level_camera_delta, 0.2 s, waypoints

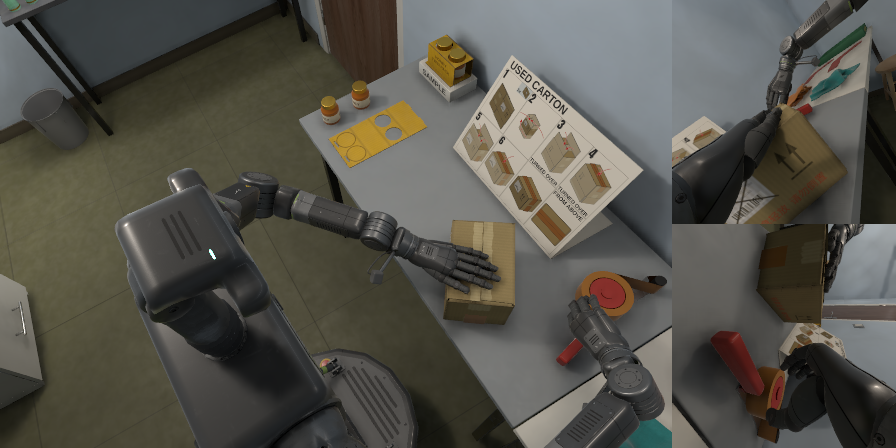R 415 1036 310, 54 70 47, -65 0 76, 60, tips 15 10 124, 21 84 125, 4 84 125, -13 85 122, -28 87 109. L 131 1047 423, 43 89 -17, -82 46 33, 28, tips 51 -105 74, 27 -143 97, 4 -154 102, -18 -145 98, -40 -123 85. Base. Camera 1123, -12 86 50, 99 14 0

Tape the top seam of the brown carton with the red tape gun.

R499519500500500500499t500501500i500499500m500499500r500498500l500499500 L499507502501500503499t499500501i502502503m500501500r500501501l500500498 B500500500
